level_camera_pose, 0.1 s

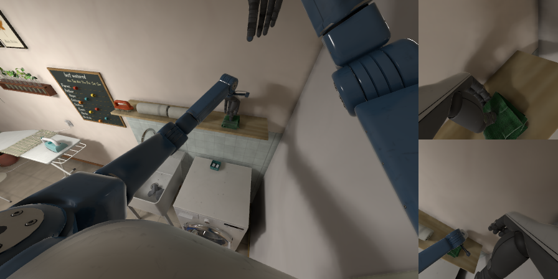R 168 54 667, 0 100 0, 34 0 94, 136, tips 21 -16 175, 30 148 177, 6 149 178, -18 150 173, -40 147 146. L 159 539 838, -7 99 -13, -44 -15 -88, 17, tips 22 -48 177, 30 -87 179, 5 -85 179, -18 -84 173, -39 -87 155. Camera 1149, 0 67 75, 100 0 0
R542513417500600500534500594136t500500500i500500500m500500500r500500500l500500500 L540635460493599487456485412017t500500500i500500500m500500500r500500500l500500500

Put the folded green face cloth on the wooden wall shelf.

L540634460493599488456486411026t500505500i500498498m500496499r500495500l500495500
